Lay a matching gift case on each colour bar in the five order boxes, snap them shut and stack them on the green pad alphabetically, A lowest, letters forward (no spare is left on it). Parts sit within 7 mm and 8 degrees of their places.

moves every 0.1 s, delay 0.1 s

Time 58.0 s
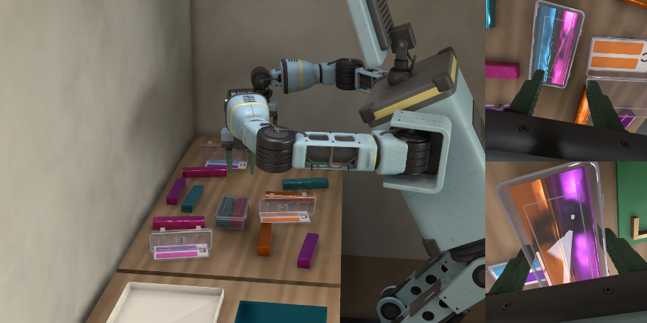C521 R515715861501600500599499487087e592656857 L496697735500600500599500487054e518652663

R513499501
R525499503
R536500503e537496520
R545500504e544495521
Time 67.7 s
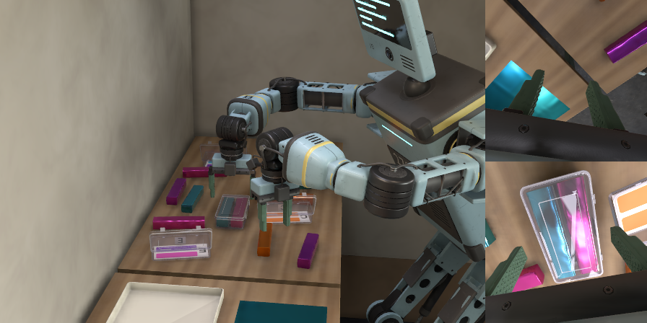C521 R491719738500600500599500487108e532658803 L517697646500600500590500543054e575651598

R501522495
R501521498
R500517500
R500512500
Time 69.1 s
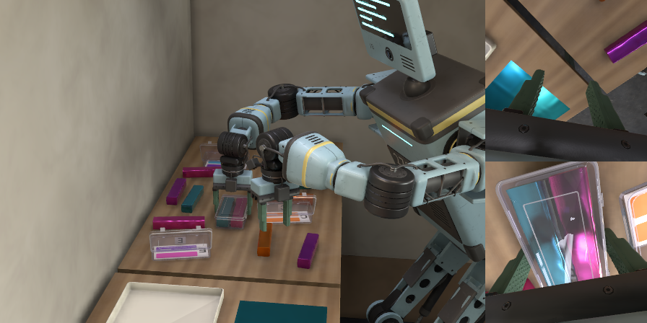C521 R491731736500600500599500488087e532663801 L517697646500600500590500543054e575651598

R501486503
R503474511
R506466521
R508459528
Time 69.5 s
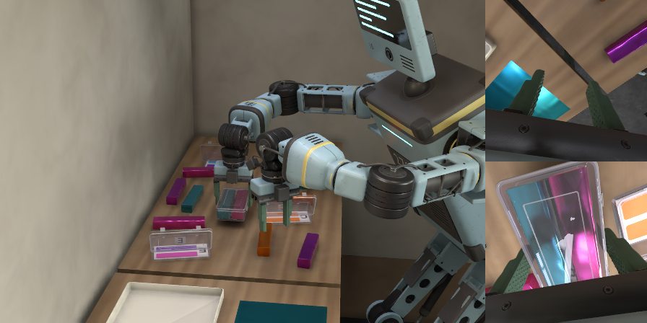C521 R492725738500600500599500488087e533661804 L517697646500600500590500543054e575651598

R510459532500500499500e516480529
R511463537
R512469542
R514477547
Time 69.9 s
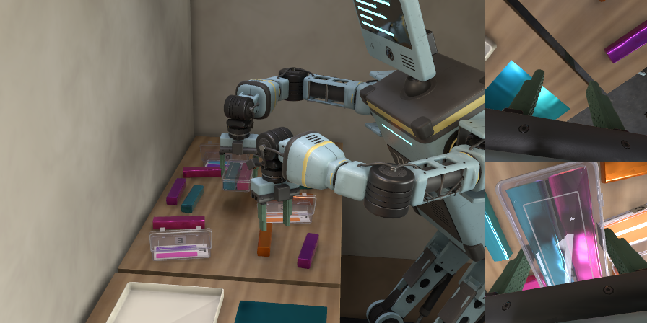C521 R497706754500600500599500488087e540653816 L517697646500600500590500543054e575651598

R515482550
R515488551
R515492551
R515496552
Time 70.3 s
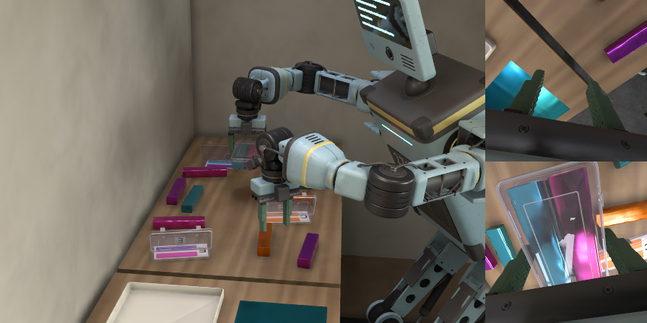C521 R503700776500600500599500488087e553652831 L517697646500600500590500543054e575651598

R515498553
R515499553
R516499552
R516500552
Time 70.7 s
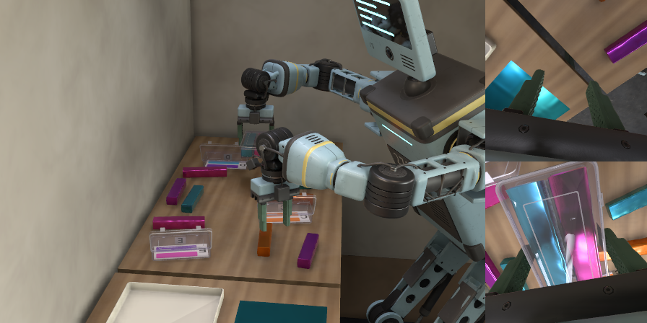C521 R510699799500600500599500488087e570653843 L517697646500600500590500543054e575651598

R515500552
R515500552e534504512
R515499552499500500500e532506510
R516500552e530506508
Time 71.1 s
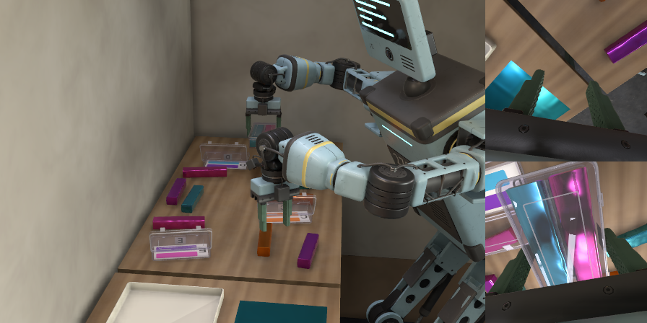C521 R516699819500600500599500488087e587654849 L517697646500600500590500543054e575651598

R516500553e527504505
R516502553e524503504
R515504552e519501502
R515507551e517501502
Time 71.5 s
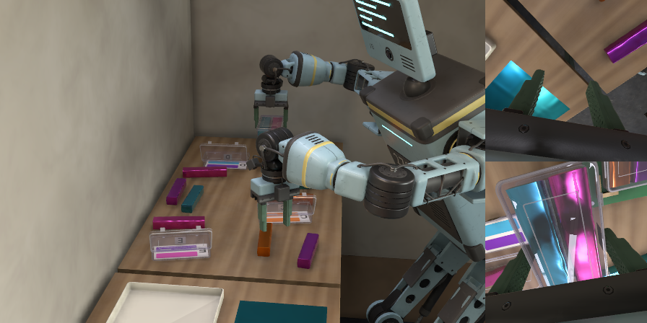C521 R524700844500600499599500488087e599656851 L517697646500600500590500543054e575651598

R515511550e515501501
R512517541501501500500e510502501
R509521531
R505517520
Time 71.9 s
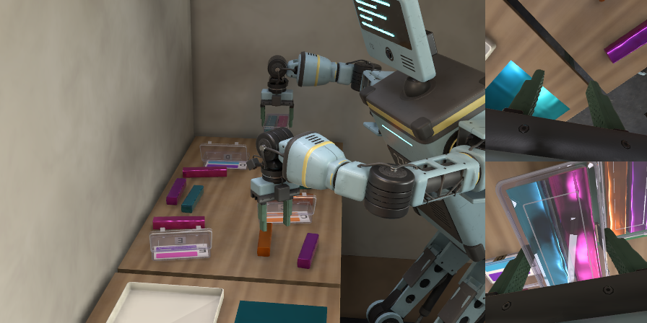C521 R530706864500600500599500487087e605657852 L517697646500600500590500543054e575651598

R504512512500500500500
hold
R500501501
hold
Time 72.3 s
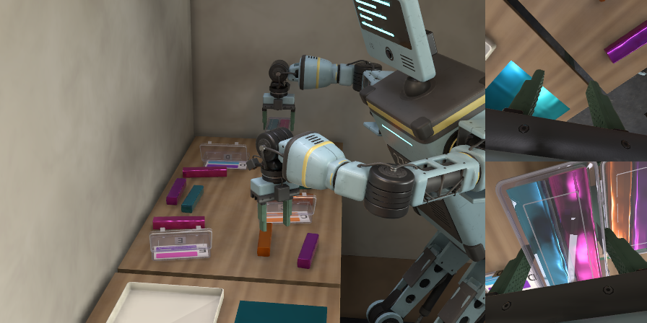C521 R531710869500600500599500487087e607657852 L517697646500600500590500543054e575651598

hold
R506499498
R514499497
R527499497
R537499496e535505498
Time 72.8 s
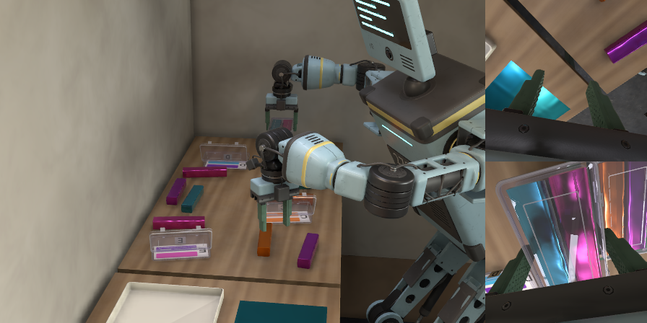C521 R535710868500600500599500488087e609657852 L517697646500600500590500543054e575651598

R542500495e542507495
R541503495
R534508496
R525513497
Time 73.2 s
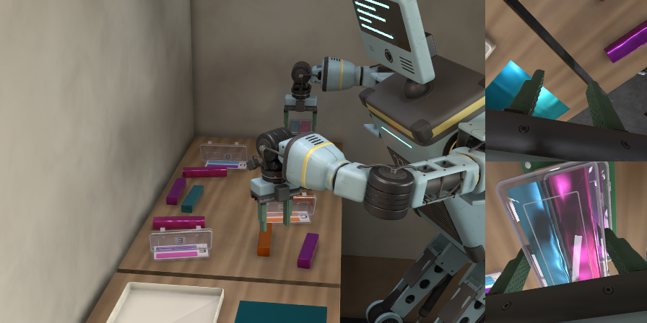C521 R550711866500600500599500487087e626659850 L517697646500600500590500543054e575652597

R515517498
R506517499e506506498
R501513500
R500507500500501500500
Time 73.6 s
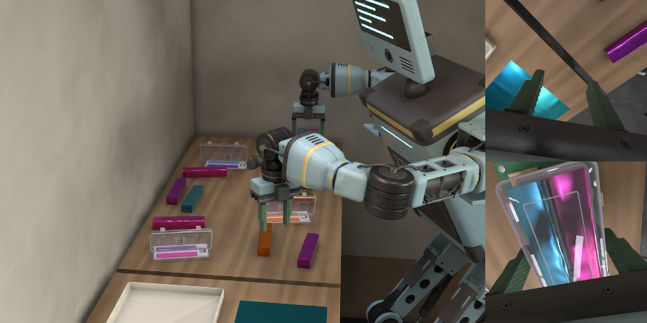C521 R558718865500600500599500487087e633660848 L517697646500600500590500543054e575652597

R500503500
hold
hold
R500500500500500500500
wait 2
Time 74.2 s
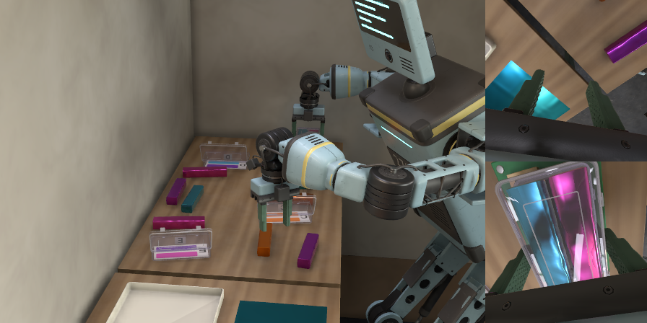C521 R558719865499600500599501487087e633660848 L517697646500600500590500543054e575652597

hold
R500500500500500500515
hold
hold
hold
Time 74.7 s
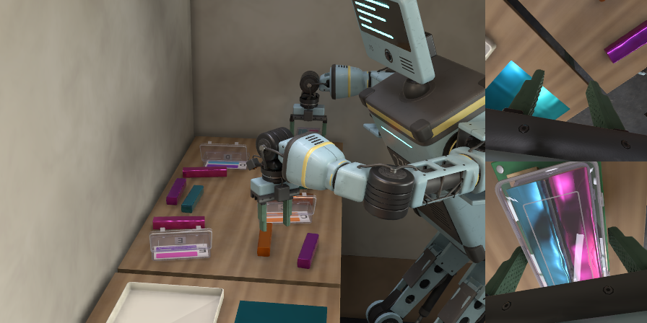C521 R558719865499600500599501487102e633660848 L517697646500600500590500543054e575652597

hold
R500495500500500499500
R500488500
R498479492499496500500
R496472481499492500500e500498500
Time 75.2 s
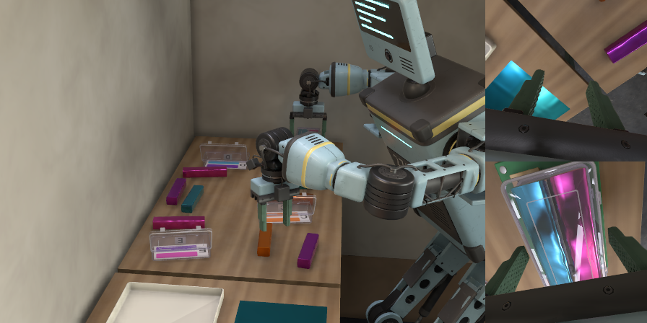C521 R558716865500600500599500487102e633660848 L517697646500600500590500543054e575652597

R493476466500487500500e496499501
R490486455500483500500e493498502
R489493451500481500500e489498503
R489497451500480499460e484499504
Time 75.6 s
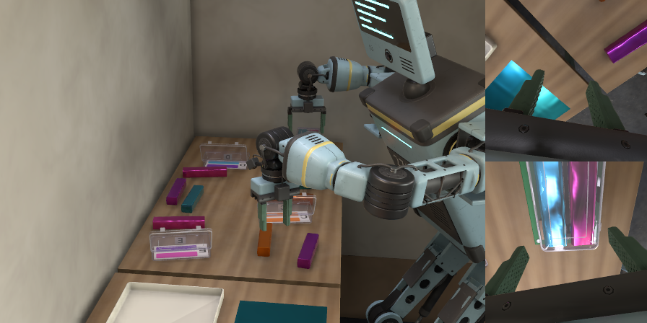C521 R554707849500600500600500508102e632658848 L517697646500600500590500543054e575652597

R489498453500480500460e483499504
R490500455499480500460e480500504
R491500456499480500470e478500504
R491500458499481500500e476499504
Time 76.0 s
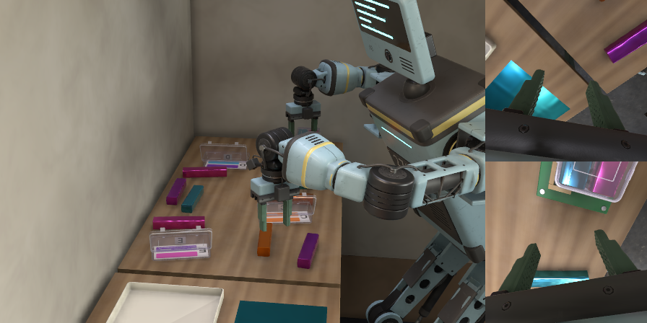C521 R550707829500600500593500538063e625658850 L517697646500600500590500543054e575652597

R491500458500481500500e471499503
R490500459500480500500
R491500459499480500500
R491500458499480500500
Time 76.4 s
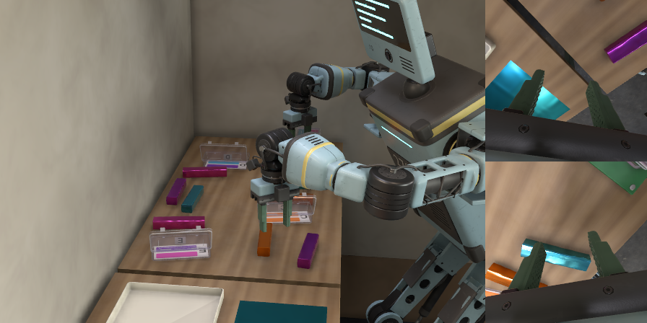C521 R546707811500600501577500563055e612657852 L517697646500600500590500543054e575652597

R490501458500481500500
R490502457500481500500
R490503456499480500500
R490505456499480500500
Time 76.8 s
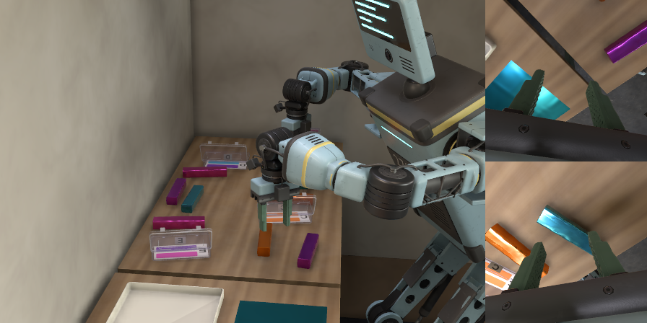C521 R541707792500600501556499583055e594656851 L517697646500600500590500543054e575652597

R490509454500481500500
R490514453500481500500
R490520458500482500500
R492524466499485500500e464502480
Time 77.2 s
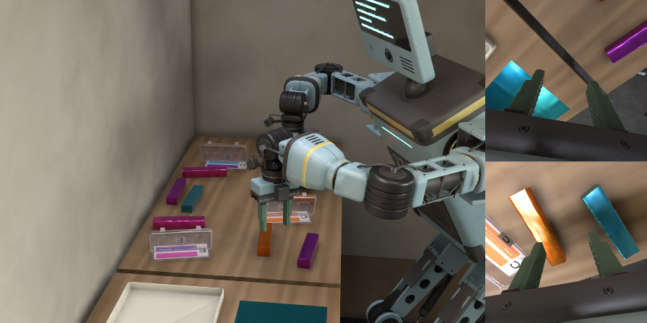C521 R537712772500600500529500596055e572656844 L517697646500600500590500543054e575652597

R495521477499490500500e475502483
R497514486500494501500
R499508494
R500502498500499500500
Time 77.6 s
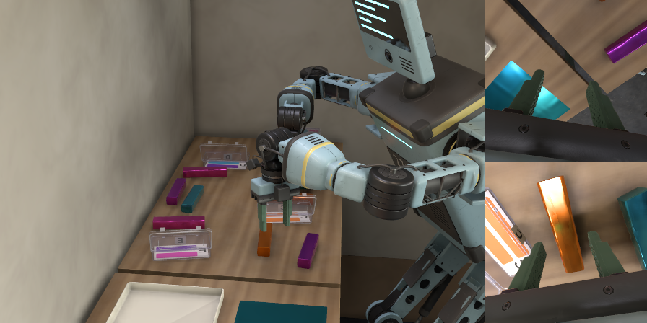C521 R535720763500600500516500599055e560657836 L517697646500600500590500543054e575652597

hold
hold
R500506500
R501512500
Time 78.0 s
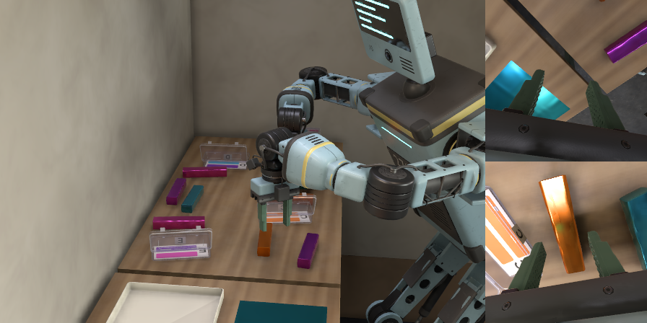C521 R535720763500600500515500599055e559658836 L517697646500600500590500543054e575652597

R501516500
R501517500
R500514500
R500510500
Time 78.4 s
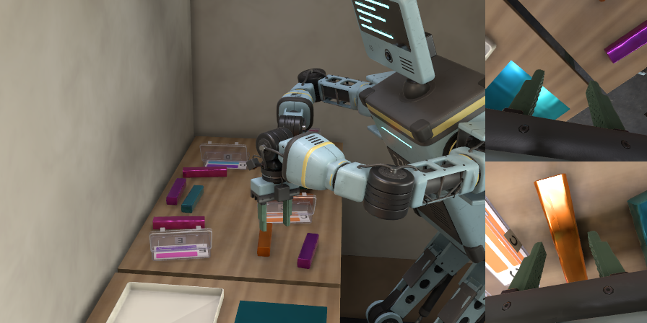C521 R535727763500600500515500599055e559659836 L517697646500600500590500543054e575652597

hold
R500501500
hold
R500500500499499500477
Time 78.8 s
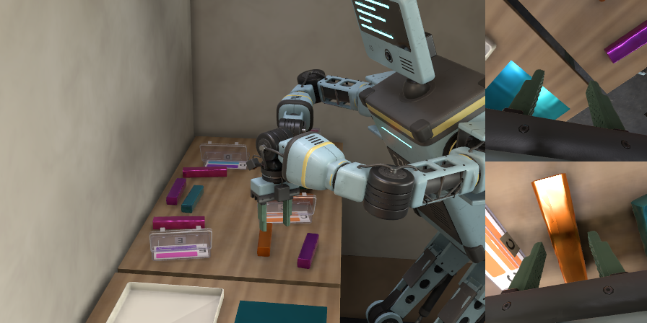C521 R535729763500600500515500599055e558660835 L517697646500600500590500543054e575652597

hold
R500500500500500500500
hold
hold
hold
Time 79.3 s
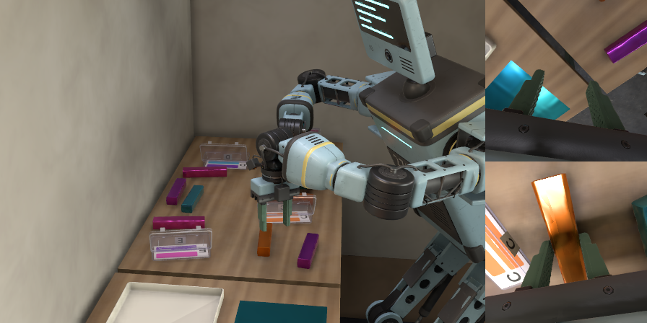C521 R535729763500600500515500599034e559660836 L517697646500600500590500543054e575652597

R500494500
R500487500500499500500
R498475497500494500500
R494466494500490500500
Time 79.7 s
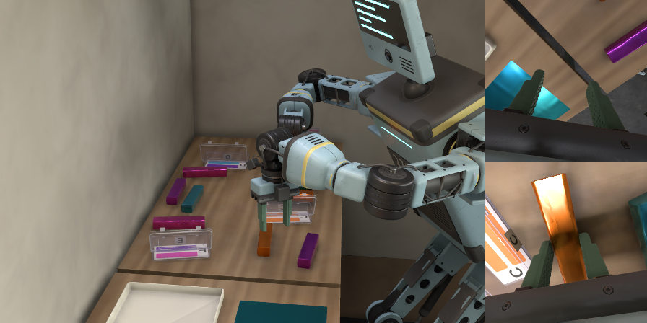C521 R535725763500600500513500599034e559660836 L517697646500600500590500543054e575652597

R490467489500489500500
R487475486500490500500
R487486487500493500500
R491496491500496500500
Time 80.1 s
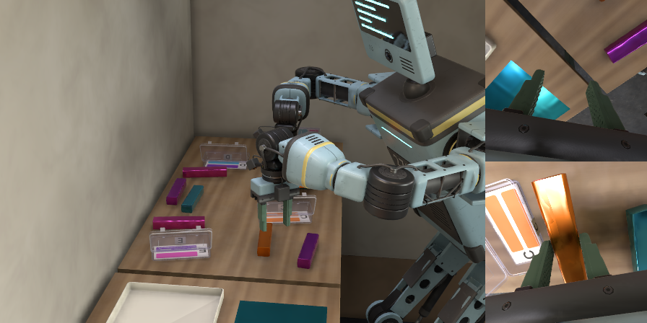C521 R531713758500600500498500600034e555656833 L517697646500600500590500543054e575652597

R495500495500498500500
hold
hold
hold
R500500495500500501500e497496498
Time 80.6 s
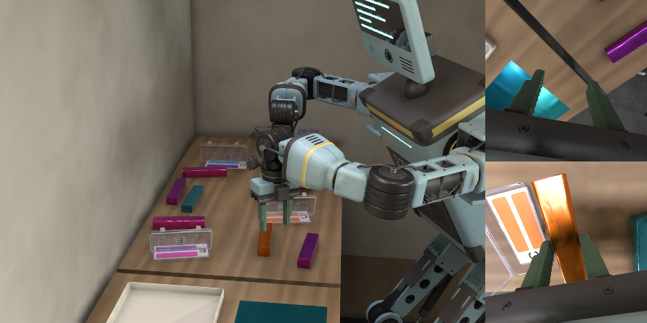C521 R529712756500600500495500600034e552656830 L517697646500600500590500543054e575652597

R500500488
R500501478500500502500
R500502470500500503500
R500502465500500504500
